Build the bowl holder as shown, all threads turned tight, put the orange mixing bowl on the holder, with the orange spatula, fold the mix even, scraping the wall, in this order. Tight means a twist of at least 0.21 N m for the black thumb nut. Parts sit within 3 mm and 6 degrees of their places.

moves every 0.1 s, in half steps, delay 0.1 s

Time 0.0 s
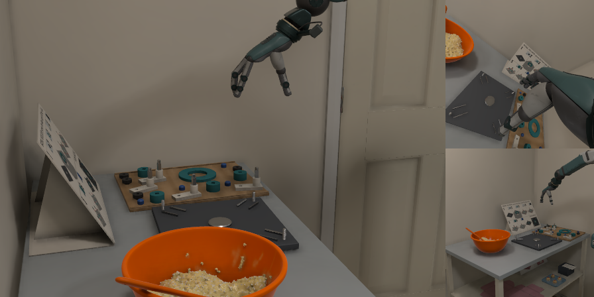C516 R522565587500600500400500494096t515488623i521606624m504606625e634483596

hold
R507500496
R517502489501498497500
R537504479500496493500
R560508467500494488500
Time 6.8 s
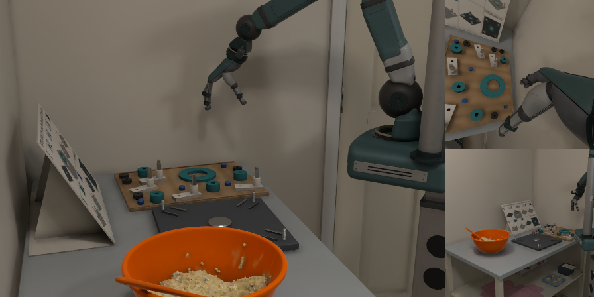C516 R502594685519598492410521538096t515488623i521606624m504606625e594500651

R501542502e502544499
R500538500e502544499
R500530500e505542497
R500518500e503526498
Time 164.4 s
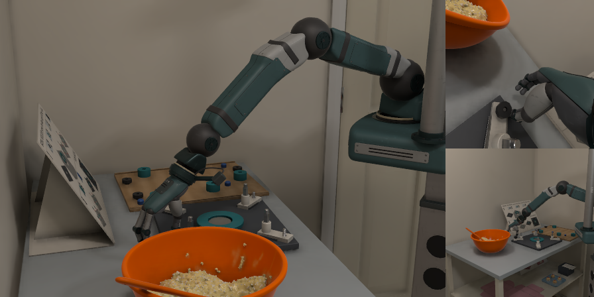C516 R466639546500600500413500450045t509519624i524579625m507579625e551535600

R522500486500496500500t507493501
R515500479t509496501
R508500476500498500500t510501500
R499498475500498500500t509504500
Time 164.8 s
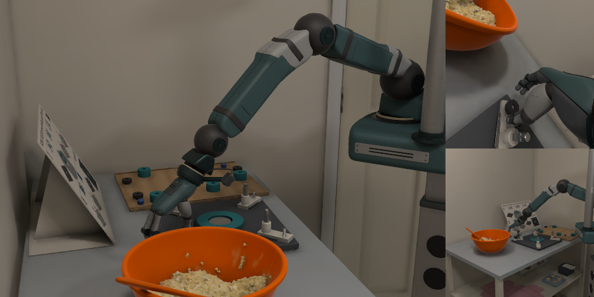C516 R470639544500600500415500448057t511508624i524579625m507579625e553533599

R491498475500498500500t506507500
R483498480t503509500
R478500488t500509500
R477500498t498508499
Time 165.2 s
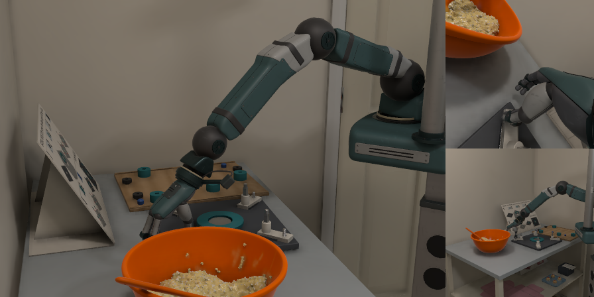C516 R469639539500600500416500446055t521510625i524579625m507579625e553536597

R477498505498502501500t496506499
R478500514498504501500t494505499
R484502520500504500500t492502500
R493502523t490499500
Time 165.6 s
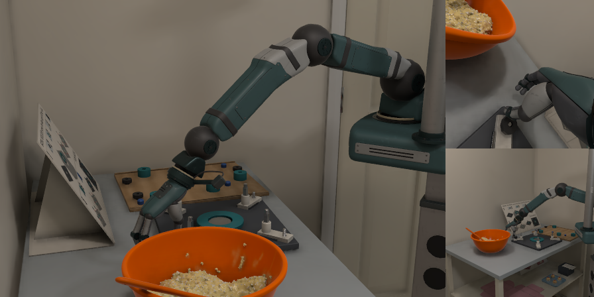C516 R465639540500600500415500448045t522519624i524579625m507579625e551539598

R501502525500502500500t490495501
R509502525500502500500t492492501
R515502521t495490501
R522502512t498489501
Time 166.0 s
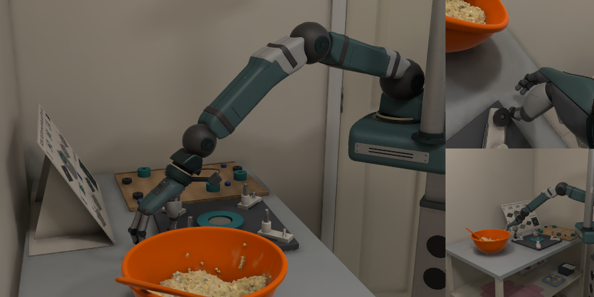C516 R464639545500600500413500450043t511521624i524579625m507579625e551537600

R527502505500498500500t501490501
R526500496t503492500
R521500489500496500500t506495500
R517500482500496500500t508497500
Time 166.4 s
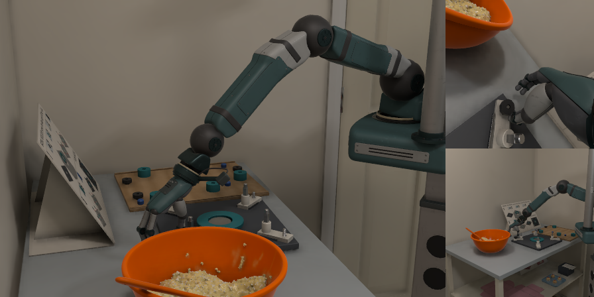C516 R468639546500600500414500449052t508512624i524579625m507579625e552534600

R511498476500496500500t509501501
R501498476t509504501
R492498476500498500500t507507501
R486500481t505510500
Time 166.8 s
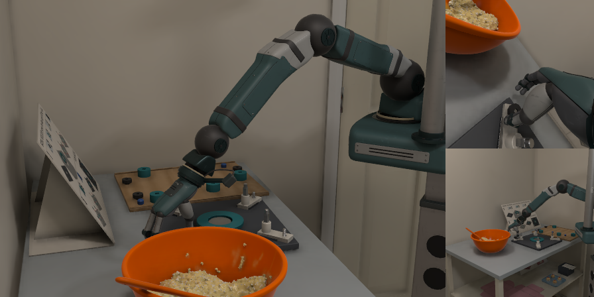C516 R471639542500600500415500447059t514505624i524579625m507579625e553534598

R479498485t502512500
R475498494t499512499
R473498503500502500500t496511499
R477500512498504501500t494508499
